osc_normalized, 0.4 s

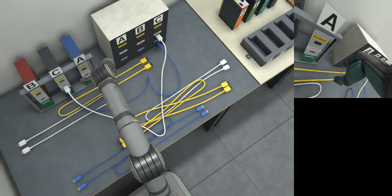R 606 -93 148, 2 1 -100, 81 -59 1, 18, tips 13 18 105, 13 61 105, 5 36 63. Base. Camera 93 60 1127, 32 -21 -92, -55 -83 0

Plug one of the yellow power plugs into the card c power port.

[-0.003, -0.241, -0.002, -0.231, 0.110, 0.369, 0.56, 0.000, 0.000, 0.000, 0.000, 0.000, 0.000, 0.000, 0.000, 0.000, 0.000, 0.000, 0.000]
